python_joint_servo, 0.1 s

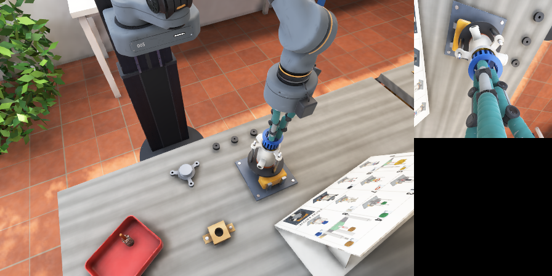R joints -32 13 41 87 -17 61 32, 593 212 1041, 0 -1 -100, -50 -86 1, 8. Torso joints 884. Base. Camera 894 -88 1581, -55 20 -81, 39 92 -4
arm.servo_j([-0.554, 0.235, 0.723, 1.518, -0.293, 1.057, 0.567])
arm.gripper.move(0.008)
torso.move(0.884)
base.move(0.000, 0.000, 0.000)

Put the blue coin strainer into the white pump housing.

arm.servo_j([-0.556, 0.239, 0.735, 1.526, -0.285, 1.031, 0.573])
arm.gripper.move(0.000)
